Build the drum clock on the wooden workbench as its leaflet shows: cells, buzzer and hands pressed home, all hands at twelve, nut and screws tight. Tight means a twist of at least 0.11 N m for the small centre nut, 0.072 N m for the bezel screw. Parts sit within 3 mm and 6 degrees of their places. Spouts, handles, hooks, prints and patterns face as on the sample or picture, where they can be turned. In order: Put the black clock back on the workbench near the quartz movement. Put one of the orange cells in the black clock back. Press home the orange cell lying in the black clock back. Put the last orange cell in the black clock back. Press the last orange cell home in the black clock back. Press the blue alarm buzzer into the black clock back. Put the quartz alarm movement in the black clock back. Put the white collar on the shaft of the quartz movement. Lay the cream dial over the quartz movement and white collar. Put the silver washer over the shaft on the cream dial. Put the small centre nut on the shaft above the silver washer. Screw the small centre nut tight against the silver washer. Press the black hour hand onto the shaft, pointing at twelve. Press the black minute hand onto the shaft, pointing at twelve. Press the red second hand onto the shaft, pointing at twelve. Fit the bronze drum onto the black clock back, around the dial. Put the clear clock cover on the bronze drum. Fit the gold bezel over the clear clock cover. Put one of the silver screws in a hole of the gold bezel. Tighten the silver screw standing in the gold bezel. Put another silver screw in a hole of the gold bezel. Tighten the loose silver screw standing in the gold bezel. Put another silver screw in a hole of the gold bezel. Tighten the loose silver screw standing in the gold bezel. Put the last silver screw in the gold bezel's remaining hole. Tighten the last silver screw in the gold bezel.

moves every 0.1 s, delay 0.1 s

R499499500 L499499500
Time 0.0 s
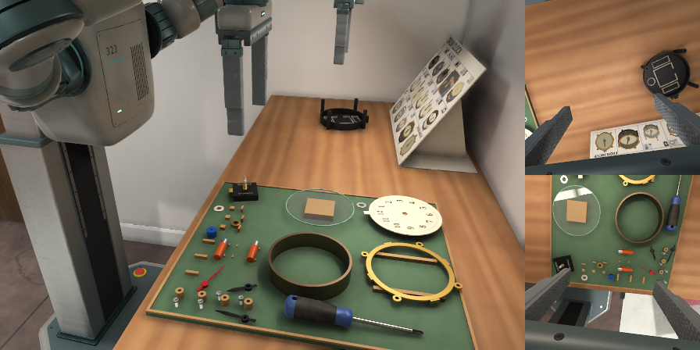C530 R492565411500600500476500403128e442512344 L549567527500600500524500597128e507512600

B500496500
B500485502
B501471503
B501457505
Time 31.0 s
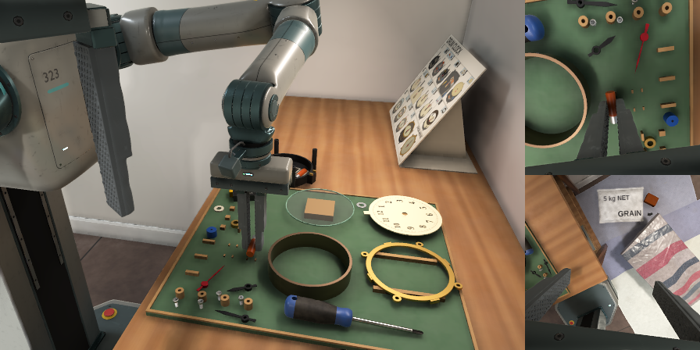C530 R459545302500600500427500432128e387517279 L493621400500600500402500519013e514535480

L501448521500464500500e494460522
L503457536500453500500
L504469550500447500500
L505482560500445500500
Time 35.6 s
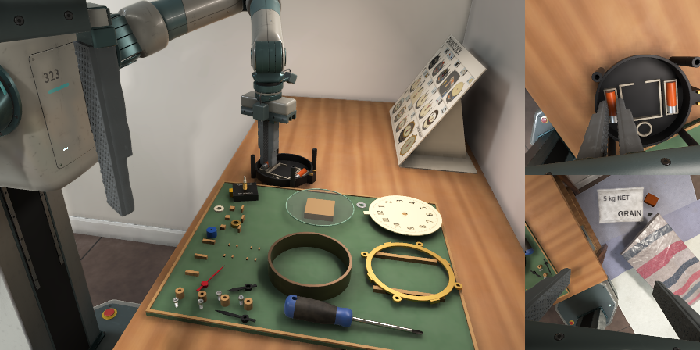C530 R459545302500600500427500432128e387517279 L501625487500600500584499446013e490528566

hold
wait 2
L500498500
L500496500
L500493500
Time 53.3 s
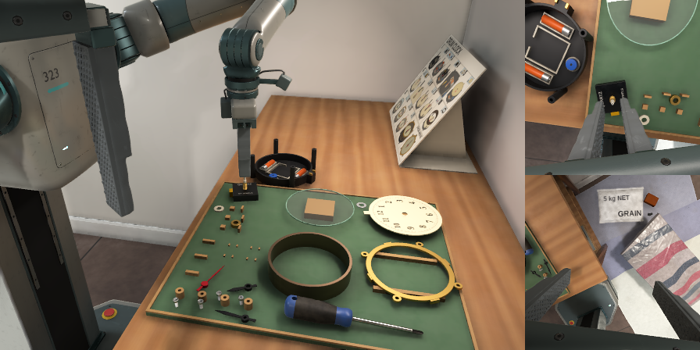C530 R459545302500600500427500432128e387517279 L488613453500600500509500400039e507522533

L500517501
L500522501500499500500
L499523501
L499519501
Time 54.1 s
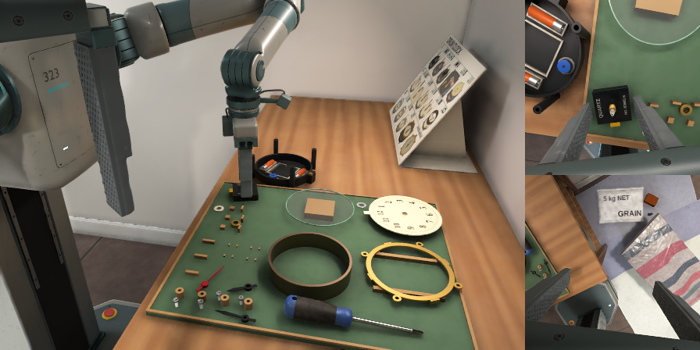C530 R459545302500600500427500432128e387517279 L488623453500600500510500401064e510530531

hold
hold
hold
L499499501500500500460
L500499501500500500460
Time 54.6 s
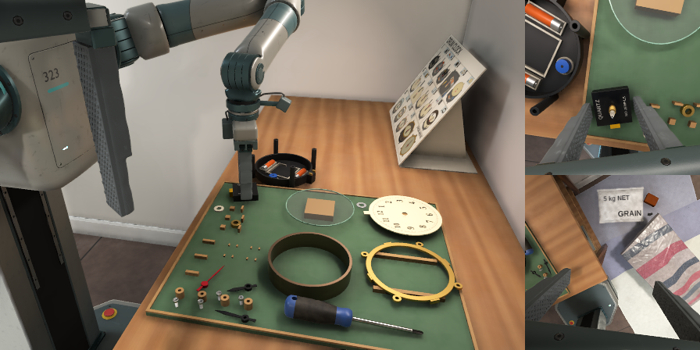C530 R459545302500600500427500432128e387517279 L488624453500600500510500401064e510530531

L500499501500500500460
L500499501500500500490
L499499501500500500490
L499499501500500500490
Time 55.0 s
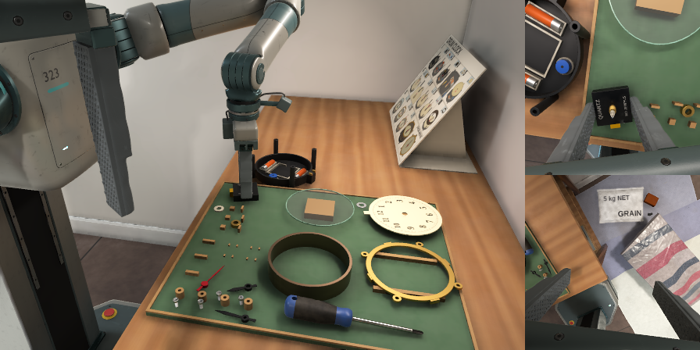C530 R459545302500600500427500432128e387517279 L488624453499600500510500401055e510530531

L499498501
L499494501
L499486501
L499475501e495482504
L500466501500507500500e493477506
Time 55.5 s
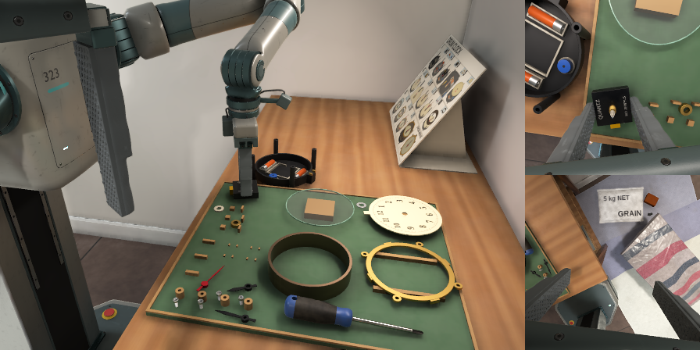C530 R459545302500600500427500432128e387517279 L488622453500600500510500401055e510529531

L501461503500523500500e491476509
L504461506500539500500e490481514
L508464512500551500500e489488521
L513470518499556500500e487495528
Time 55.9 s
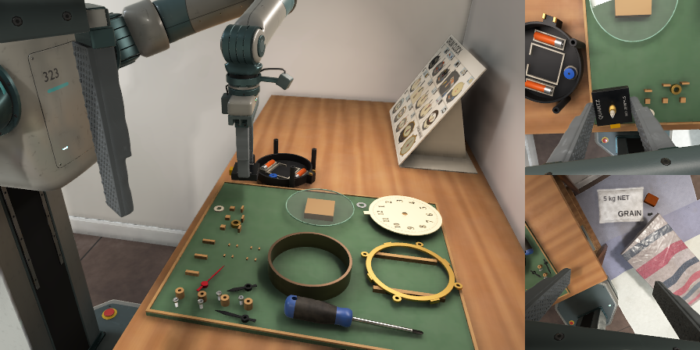C530 R459545302500600500427500432128e387517279 L489610454500600500483500401055e507522534

L518477524500558500500e487502533
L522484528500558500500e486507535
L524490530500559500500e486512535
L524495531500559500500e486514534
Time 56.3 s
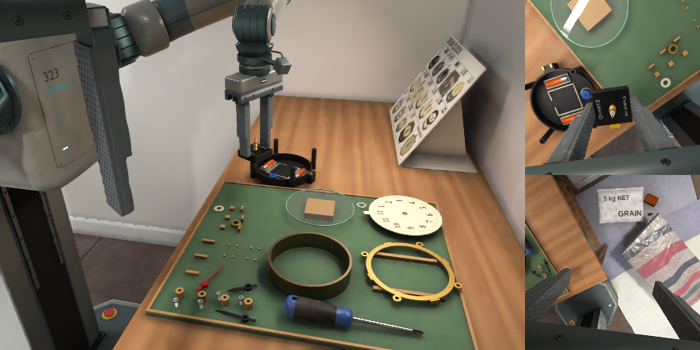C530 R459545302500600500427500432128e387517279 L495603461500600500427500431055e503521544

L524498532500559500500e486515533
L524500532500559500500
L524502532500559500500
L524506531500557500500
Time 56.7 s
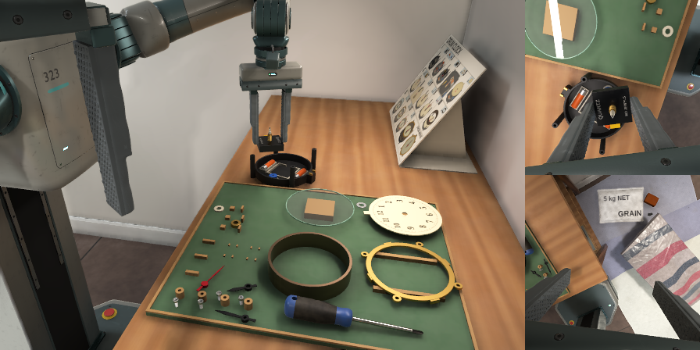C530 R459545302500600500427500432128e387517279 L503602471499600500400499491055e498526555

L522511528500554499500e489519522
L518515523500545499500e491516518
L511515516500529499500e495512509
L505512508e498508505
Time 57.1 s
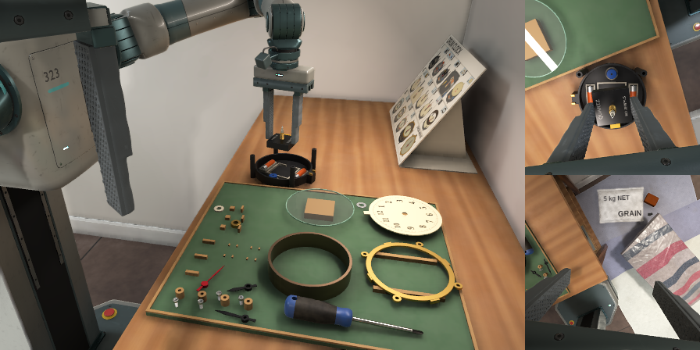C530 R459545302500600500427500432128e387517279 L510606480500600500411500546055e494532563

L501507503500505500500
L500503501
hold
hold
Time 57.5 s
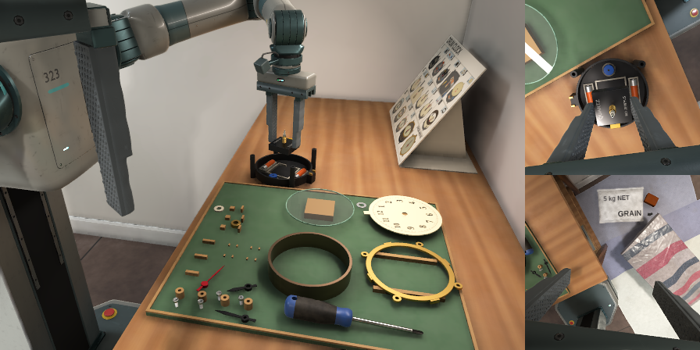C530 R459545302500600500427500432128e387517279 L511608481500600500415500553055e493534564

hold
L499506500
L499513500
L498523500
L499530501500501499500
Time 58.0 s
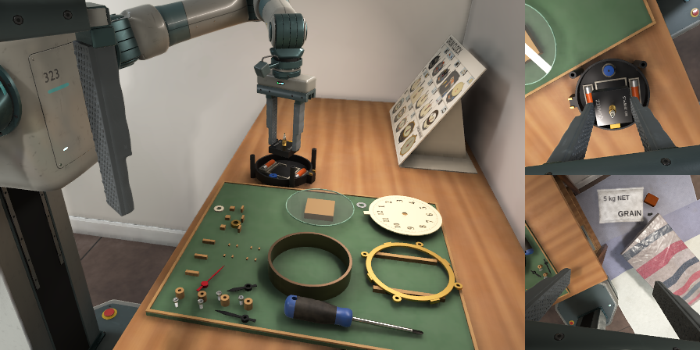C530 R459545302500600500427500432128e387517279 L511611481499600500415500553055e493535564

L499531501
L499528501
L499521501
L499515501
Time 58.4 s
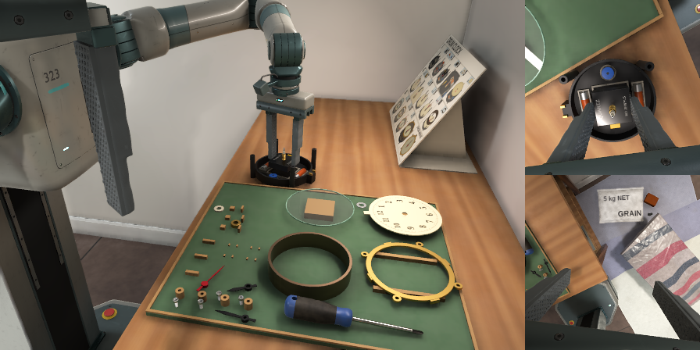C530 R459545302500600500427500432128e387517279 L511621481500600500416500554055e494541564

L499510500
L499507500e502501497
L499504501
hold
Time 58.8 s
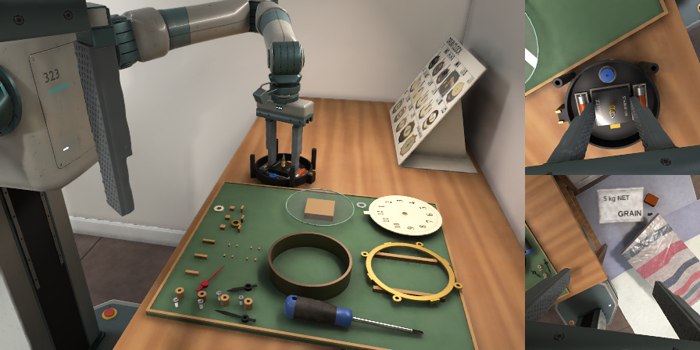C530 R459545302500600500427500432128e387517279 L511624481500600500416500554055e495543563

hold
hold
L500500501500500500510
L500500501500500500504
hold
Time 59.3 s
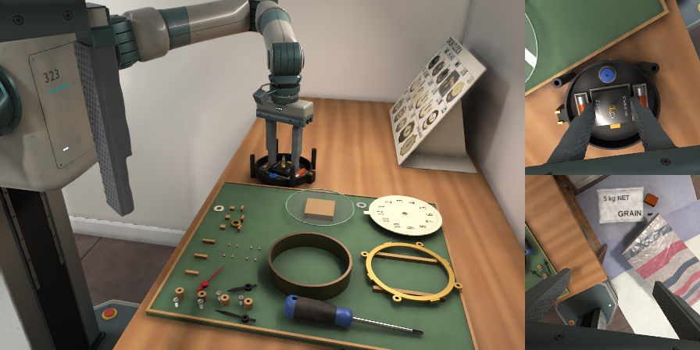C530 R459545302500600500427500432128e387517279 L511625481500600500416500554064e495542563

hold
L499498500
L499493500
L499483500
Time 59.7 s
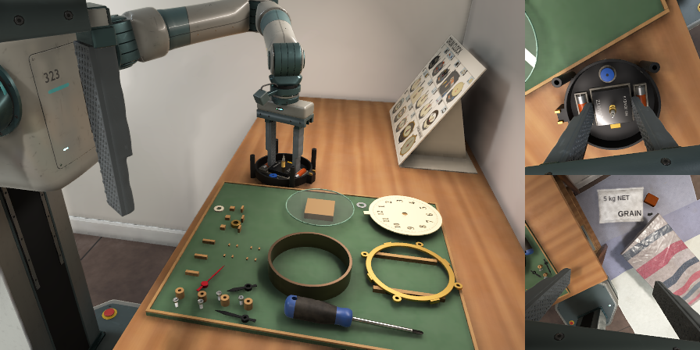C530 R459545302500600500427500432128e387517279 L511625481500600500416500554059e495543563

L499471501
L498460500500503500500
L497454498500508500500
L490455490500515500500e502476492
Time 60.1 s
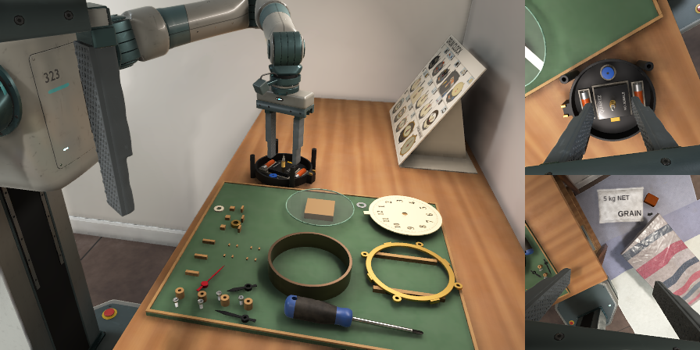C530 R459545302500600500427500432128e387517279 L511617481500600500416500554059e494539564

L480463477500523501500e510477481
L470474465500529501500e518480469
L462485455500534500500e524483457
L457492450500536500500
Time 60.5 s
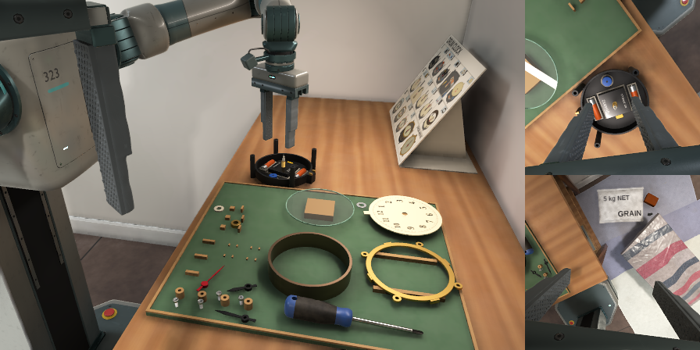C530 R459545302500600500427500432128e387517279 L506605475500600500430500571059e496532559

L455497447500537500500
L454499447500537501500
L455501447500537501500
L456507450499536501500e523499431
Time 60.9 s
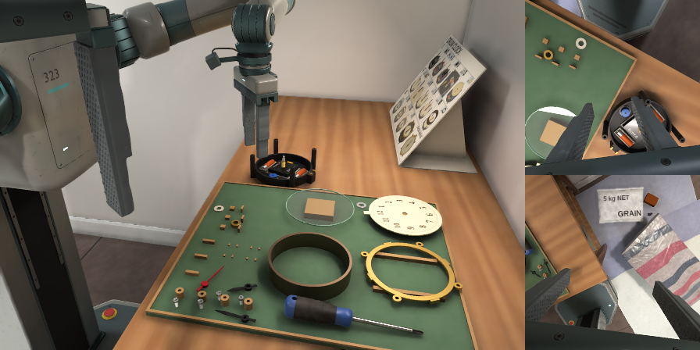C530 R459545302500600500427500432128e387517279 L492603458501600500464500593059e506528541

L459516452499536500500e521507431
L465526461499533500500e517515440
L475535473499530500500e513526454
L485535484499522501500e509527472
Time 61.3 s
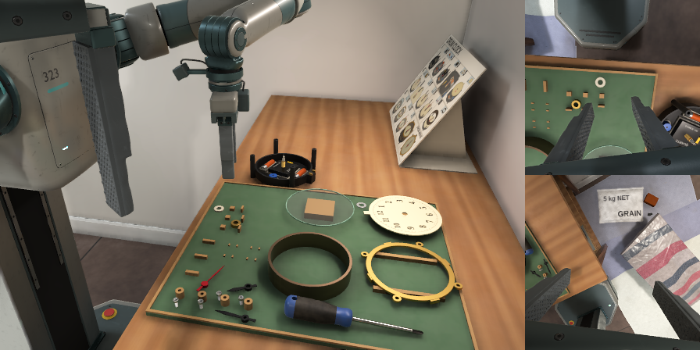C530 R459545302500600500427500432128e387517279 L479607442501600500504500600059e513529518

L492529493499513501500
L497519498
hold
hold
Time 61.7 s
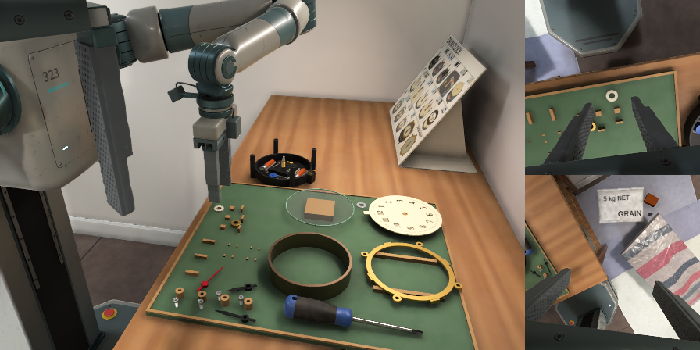C530 R459545302500600500427500432128e387517279 L475617437500600500524500597059e515536511

hold
hold
hold
L497503502500501500471
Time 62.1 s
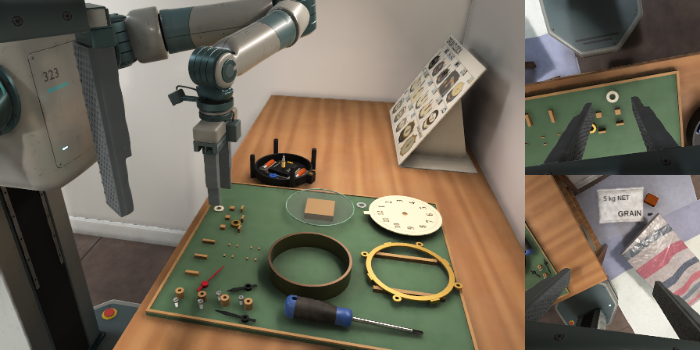C530 R459545302500600500427500432128e387517279 L475618437500600500524500597059e516537511

L495507503
L494514503
L496519502
L497519502
